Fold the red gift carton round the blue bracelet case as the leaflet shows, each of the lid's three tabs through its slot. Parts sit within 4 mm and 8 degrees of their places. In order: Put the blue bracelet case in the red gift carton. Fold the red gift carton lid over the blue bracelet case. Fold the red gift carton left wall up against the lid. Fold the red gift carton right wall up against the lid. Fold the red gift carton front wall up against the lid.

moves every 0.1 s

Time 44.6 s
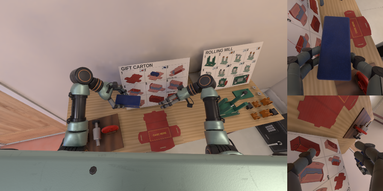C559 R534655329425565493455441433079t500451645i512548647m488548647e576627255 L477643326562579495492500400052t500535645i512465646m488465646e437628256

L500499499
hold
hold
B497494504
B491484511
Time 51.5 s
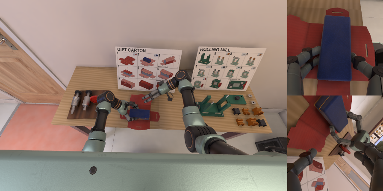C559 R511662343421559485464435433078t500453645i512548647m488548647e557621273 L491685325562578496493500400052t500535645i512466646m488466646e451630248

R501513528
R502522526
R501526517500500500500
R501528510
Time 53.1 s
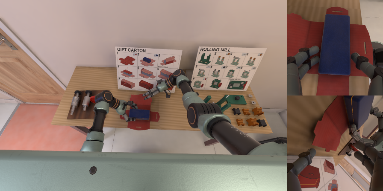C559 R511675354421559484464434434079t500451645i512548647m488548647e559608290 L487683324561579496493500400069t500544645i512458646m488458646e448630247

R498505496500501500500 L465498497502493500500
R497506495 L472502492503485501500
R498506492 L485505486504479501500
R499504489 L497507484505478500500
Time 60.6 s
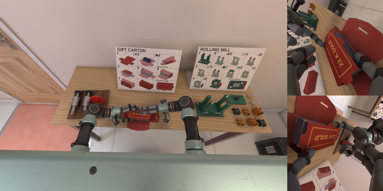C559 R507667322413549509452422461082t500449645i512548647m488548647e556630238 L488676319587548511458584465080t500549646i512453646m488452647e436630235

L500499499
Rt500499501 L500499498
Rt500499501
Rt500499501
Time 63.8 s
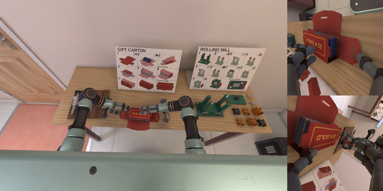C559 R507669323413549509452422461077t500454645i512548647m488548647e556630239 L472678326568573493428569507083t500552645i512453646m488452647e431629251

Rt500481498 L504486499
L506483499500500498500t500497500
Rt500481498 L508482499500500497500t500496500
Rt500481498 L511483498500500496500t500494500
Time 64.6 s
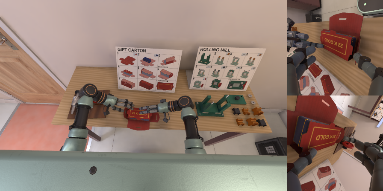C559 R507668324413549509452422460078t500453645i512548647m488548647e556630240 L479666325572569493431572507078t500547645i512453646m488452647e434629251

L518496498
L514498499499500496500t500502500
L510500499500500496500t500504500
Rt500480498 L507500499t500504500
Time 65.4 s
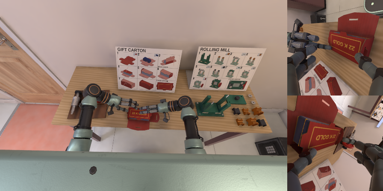C559 R507668323413549509452422460078t500453645i512548647m488548647e556630240 L485663324576565492436576507082t500551645i512453646m488452647e439630250

L501491500
L500494500
Lt500499500
hold
hold
Lt500499500
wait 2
Rt500480498 L500500501
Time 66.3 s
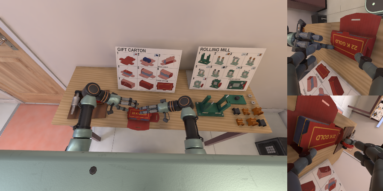C559 R507668323413549509452422461078t500453645i512548647m488548647e556630240 L486661324576564492436576508080t500550645i512453646m488452647e438630250

hold
hold
hold
R501502498 L502500501497497501500
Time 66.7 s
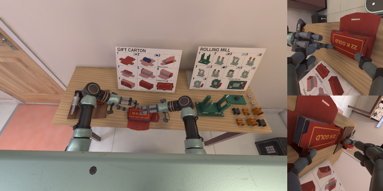C559 R507668323413549509452422461078t500453645i512548647m488548647e556630240 L485661325576565492436576507080t500550645i512453646m488452647e438630250

R503498497498501499500t500479497 L505501504493493502500
R508493495495504498500 L508502507487488503500
R514490491493506497500t500484497 L511503509483484504500
R521491487490508496500t500490498 L512504511481481505500
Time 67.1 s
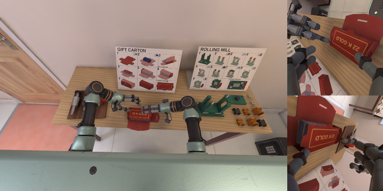C559 R510665321415552510448421467092t500439644i512548647m488548647e557630236 L488662327575566493434573484080t500550645i512453646m488452647e442629252

R524493485488510494500t500500501 L513504511480480506500
R523499489487511494500t500513502 L512504510480481506500
R521507495487512494500t500515502 L512504511480481505500
R520516503487511494500t500512501 L511506511482482505500
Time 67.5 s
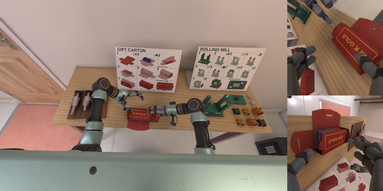C559 R519666317422561513438422491086t500445645i512548647m488548647e563630230 L493664332571570493438557446080t500550645i512453646m488452647e449628257

R518522507488510494500 L510509510484484505500
R514524507490508495500 L507514506489489503500
R509521504494506497500 L504517502494494501500
R504514501497503498500 L501514500
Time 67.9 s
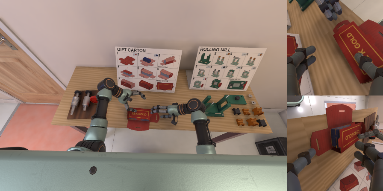C559 R526676320427568513433426511080t500451645i512548647m488548647e566630233 L497671335568572492447542426080t500550645i512453646m488452647e452627260

R501508499 L500510499
R499503499 L500506499
L500506499
R500501501
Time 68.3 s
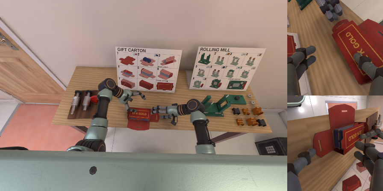C559 R526678320428568513433427512080t500451645i512548647m488548647e566630234 L497672336568573492447541426078t500547645i512453646m488452647e452627262

L501505500501500500500
Lt500503501
Lt500503501
L500505499t500503501
hold
R500499500
R500499501 Lt500504501
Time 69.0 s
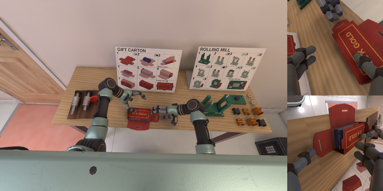C559 R526678320428568513433427512080t500451645i512548647m488548647e566630234 L497672336568573491447540426079t500548645i512453646m488452647e453627262

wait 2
Lt500504500
hold
R500502500 Lt500505500
R500505500
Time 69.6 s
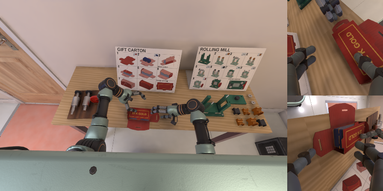C559 R526678321428568513433427512080t500451645i512548647m488548647e566630234 L497672336568573491447540426079t500548646i512453646m488452647e453627262

R498506500
R495503500
R493501500
R491500501
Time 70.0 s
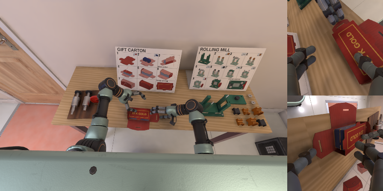C559 R524680321428568513433427511078t500452645i512548647m488548647e564631235 L497672336568573491447540426079t500549646i512453646m488452647e453627262

R493498501t500498500 Lt500505500
R495495500
R496492500
R496488500t500502501
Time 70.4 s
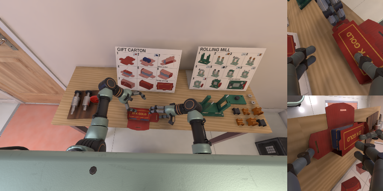C559 R523678321429569513432427512083t500448645i512548647m488548647e562631235 L497672336568573491447540426080t500549645i512453646m488452647e453627262

R495484500500500502500t500503501
R494482500501500505500t500505501
R492482500501500507500
R490483500501500508500t500508500
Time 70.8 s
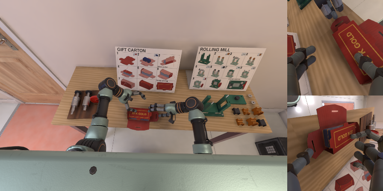C559 R521671321426566513435424511085t500446645i512548647m488548647e562631234 L497672336568573491447540426080t500549645i512453646m488452647e452627262

R487485501501500508500t500509500
R484488501501500509500t500509500
R483492501501500509500t500506501
R485494501501500508500
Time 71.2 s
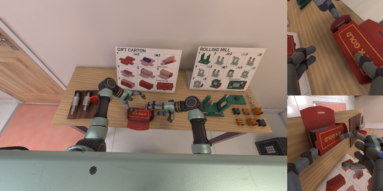C559 R516665322419557514444418510074t500456645i512548647m488548647e561631234 L497672336568573491447540426080t500549645i512453646m488452647e453627262

R488496501501500507500t500499501
R491498501501500507500t500497500
R494499500501501506500t500496500 Lt500505500
R495499500t500496499
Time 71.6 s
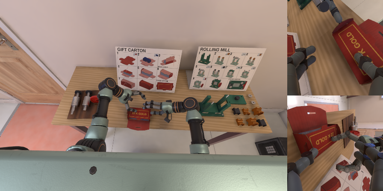C559 R512664322414549515451413509076t500455646i512548647m488548647e559630234 L497672336568573491447540426080t500549645i512453646m488452647e453627262

R495498500t500496500
R496495500t500496500
R497492500t500497500
R498491500
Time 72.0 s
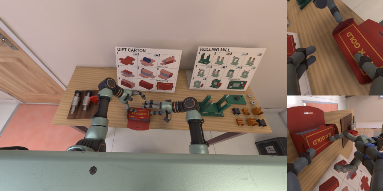C559 R511662322414549516452413509082t500449645i512548647m488548647e558630234 L497672336568573491447540426080t500549645i512453646m488452647e453627262

R498493497499500501500
R498496493497502501500t500501500
R497499486493504502500t500501500
R494502477489507503500
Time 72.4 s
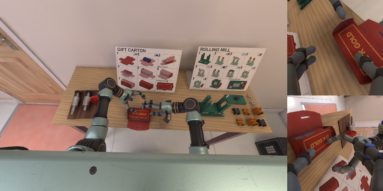C559 R510660319414548516454413515081t500450645i512548647m488548647e557630231 L497672336568573491447540426080t500549645i512453646m488452647e453627262

R492503472486509503500t500501500
R491504472485510503500
R492508476484510503500
R492515483484510503500 Lt500505501
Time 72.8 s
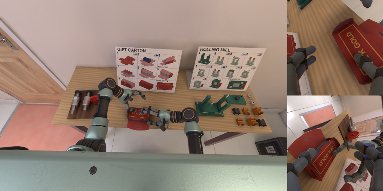C559 R507662308414548518462416539080t500451645i512548647m488548647e552628219 L497672336568573491447541426080t500549645i512453646m488452647e453627262

R492520489485510503500
R492523493485510504500
R493524495486509503500
R495524497489507502500 Lt500506500
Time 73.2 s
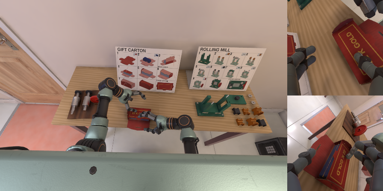C559 R503672305414547519473426562080t500451645i512548647m488548647e550627216 L497672336568573491447540426079t500549646i512453646m488452647e453627262

R497519498493504501500
R499513499
R500508500
R500503500500500500500
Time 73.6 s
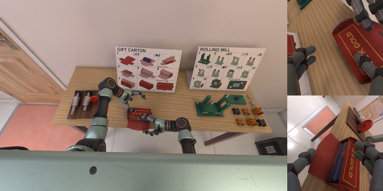C559 R502678304414548519476430567080t500451645i512548647m488548647e550627217 L497672336568573491447540426080t500549646i512453646m488452647e453627262

hold
Lt500506499
hold
R500501500
R500505500
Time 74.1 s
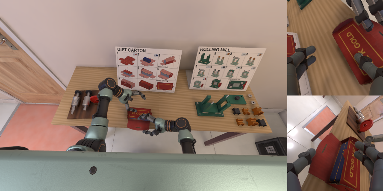C559 R502679304414547520476430567080t500451645i512548647m488548647e550627217 L497672336568573491447540426080t500549645i512453646m488452647e453627262

R500506502
R500503506
R501500508
R501499507
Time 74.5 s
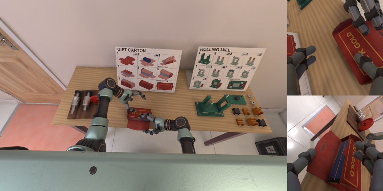C559 R502680306414547519476430567080t500451645i512548647m488548647e550628219 L497672336568573491447541426080t500549645i512453646m488452647e453627262

R501498506
R500496504 Lt500505501
R500492503
R500488503
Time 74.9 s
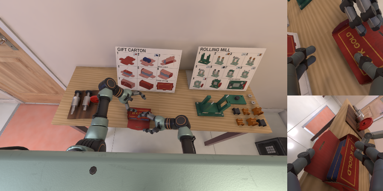C559 R503678308414548519476430567082t500449645i512548647m488548647e550628220 L497672336568573491447541426079t500549645i512453646m488452647e453627262

R501485505t500503500
R501484507501501501500t500504501
R502484509502501502500t500505501
R502485511502501502500
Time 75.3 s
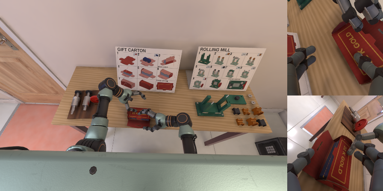C559 R503673309414547520477430568083t500448645i512548647m488548647e550628221 L497672336568573491447541426079t500548646i512453646m488452647e453627262

R502486514502502502500t500506500 Lt500507500
R502488516502502502500t500506500
R502491517503501502500t500507500
R502494518503501502500
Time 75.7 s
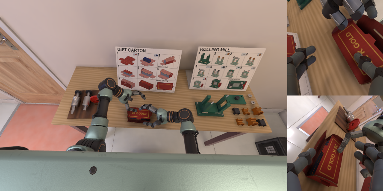C559 R504667315413544522481428567079t500452645i512548647m488548647e552629224 L497672336568573492447541426079t500548646i512453646m488452647e453627262

R501498516503502502500
R501499512502502502500t500501500
R501500508t500499500
R500500505501501501500t500497500
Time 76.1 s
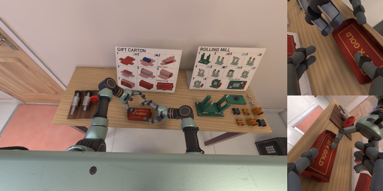C559 R505666320413542524483427566075t500456645i512548647m488548647e554630228 L497672336568573491447541426079t500549646i512453646m488452647e453627262

R500498504
R500495502t500496500
R500492501501500500500t500496500
R500490500
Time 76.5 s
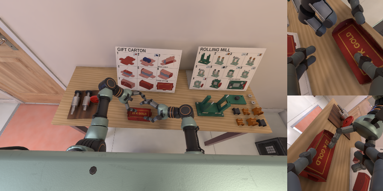C559 R505664321413541525484426565079t500452645i512548647m488548647e554630228 L497672336568573491447541426079t500549646i512453646m488452647e453627262

R499492499
hold
R500499500
hold
hold
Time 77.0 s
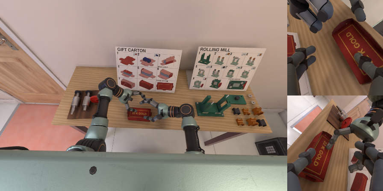C559 R505663321412541525484426565080t500450645i512548647m488548647e553630228 L497672336568573491447541426079t500549646i512453646m488452647e453627262

R504497499 L499502498t500507499
R508495498 L497498498
R515491496 L495489498
R522488495 L491480497t500504500
